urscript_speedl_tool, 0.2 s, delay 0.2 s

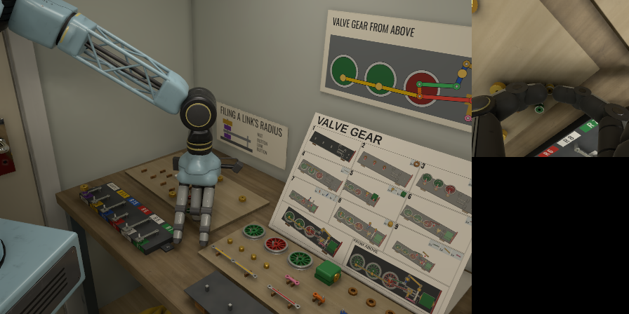R -80 595 897, 0 100 -1, -13 -1 -99, 5, tips 0 -16 158, 30 119 162, 0 13 160, -30 119 162. Base. Camera 612, 1 44 90, 100 -1 0

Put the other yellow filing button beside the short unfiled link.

speedl(in_tool([-0.115, 0.002, -0.123, 0.00, 0.00, -0.02]), a=5)
rq_move(255)
set_thumb([0.000, 0.000, 0.000])
set_index([0.000, -0.019, 0.013])
set_middle([0.000, 0.000, 0.000])
set_ring([0.000, -0.022, 0.013])
set_base([0.000, 0.000, 0.00])
